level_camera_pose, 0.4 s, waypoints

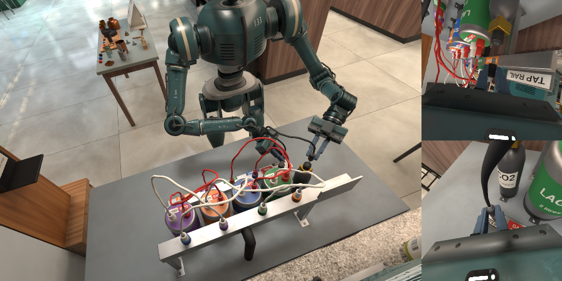R 229 770 528, 65 64 -40, -53 1 -85, 16. L 286 615 420, -55 51 -66, 77 0 -64, 16. Base. Camera 868, -8 76 64, 99 10 0
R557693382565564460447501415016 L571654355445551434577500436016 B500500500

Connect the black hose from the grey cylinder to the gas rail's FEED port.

R558693381566563459447501415000 L570655355446550432578500437000
